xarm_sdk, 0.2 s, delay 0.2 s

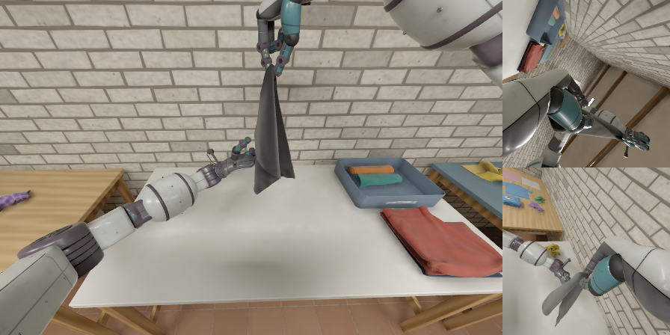R 652 -55 1429, 0 4 -100, 69 72 3, 0, tips 22 48 152, 25 70 154, 9 56 81. L 713 -9 1192, -31 -35 89, -24 93 28, 13, tips 21 -35 153, 23 -81 155, 9 -54 93. Base. Head 0 38. Camera 175 0 1502, 79 0 -62, 0 -100 0
right.set_servo_cartesian([652.5, -54.8, 1429.1, 178.5, -1.4, 136.5])
right.set_gripper_position(0)
right.move_thumb(21.6, 47.7, 152.0)
right.move_index(24.5, 69.7, 153.8)
right.move_middle(8.6, 55.6, 81.1)
left.set_servo_cartesian([713.2, -8.8, 1192.0, 17.8, -21.6, 7.6])
left.set_gripper_position(89)
left.move_thumb(21.1, -35.0, 153.3)
left.move_index(23.2, -81.4, 154.7)
left.move_middle(8.6, -54.5, 93.2)
base.move(0.0, 0.0, 0.0)
head.move(-0.1, 38.0)

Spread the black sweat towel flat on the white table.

right.set_servo_cartesian([652.4, -54.7, 1429.4, 178.5, -1.3, 136.5])
right.move_thumb(21.7, 50.1, 151.3)
right.move_index(24.5, 67.3, 153.0)
right.move_middle(8.6, 55.6, 81.0)
left.set_servo_cartesian([711.2, -10.8, 1193.0, 17.8, -21.6, 7.5])
left.move_thumb(21.0, -35.1, 153.3)
left.move_index(23.0, -81.6, 154.7)
base.move(0.0, -0.1, 0.0)
